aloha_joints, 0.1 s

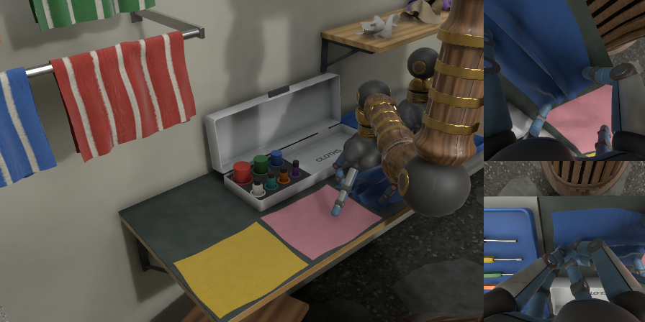R joints -11 -17 -6 114 -2 -97 -28, 388 -134 834, 0 0 -100, 71 70 1, 0, tips 0 -6 182, 13 0 171, 1 7 182, -11 2 173. L joints -62 -14 24 106 6 -92 49, 389 58 797, 0 0 -100, -98 -18 0, 96, tips 0 60 178, 146 0 158, 0 -56 178, -140 0 163. Torso joints 568. Base. Camera -261 929 1541, 70 -50 -52, -60 -80 -5
[-1.078, -0.248, 0.423, 1.843, 0.103, -1.612, 0.854, 0.49, 0.000, 0.060, 0.178, 0.146, 0.000, 0.158, 0.000, -0.056, 0.178, -0.140, 0.000, 0.163, -0.196, -0.299, -0.103, 1.994, -0.028, -1.692, -0.490, 0.00, 0.000, -0.006, 0.182, 0.013, 0.000, 0.171, 0.001, 0.007, 0.182, -0.011, 0.002, 0.173, 0.568, 0.000, 0.000, 0.000]

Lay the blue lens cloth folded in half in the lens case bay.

[-1.077, -0.244, 0.424, 1.833, 0.100, -1.606, 0.851, 0.63, 0.000, 0.073, 0.180, 0.146, 0.000, 0.157, 0.000, -0.072, 0.180, -0.145, 0.000, 0.159, -0.196, -0.298, -0.103, 1.994, -0.027, -1.693, -0.491, 0.00, 0.000, 0.021, 0.166, 0.003, 0.000, 0.165, 0.000, -0.030, 0.158, 0.005, 0.000, 0.162, 0.567, 0.000, 0.000, 0.000]
